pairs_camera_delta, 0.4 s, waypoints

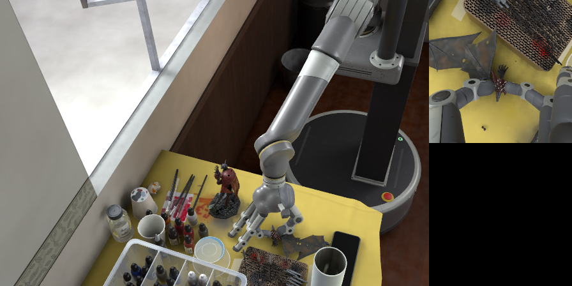R 166 260 1412, 5 88 47, -98 12 -13, 15, tips 0 -22 157, 30 111 168, 0 17 160, -30 113 167. Camera 1253, -8 -66 -75

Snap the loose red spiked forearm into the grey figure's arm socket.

position x=+0 y=-2 z=-1 rotation rx=+0.0 ry=+0.0 rz=-0.1 grip=-15 thumb thumb_x=+0 thumb_y=+2 thumb_z=-1 index index_x=+0 index_y=+0 index_z=+0 middle middle_x=+0 middle_y=-5 middle_z=-2 ring ring_x=+0 ring_y=-1 ring_z=+1
